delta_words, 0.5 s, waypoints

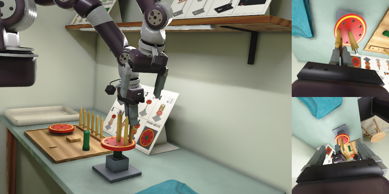R -6 122 801, -14 94 31, -92 -1 -39, 94. L -30 249 949, 11 99 10, -61 -1 79, 12. Base. Camera 1225, 1 17 99, 100 -7 0

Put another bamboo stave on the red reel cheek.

R right 0 L left 1 open 15 B500500500
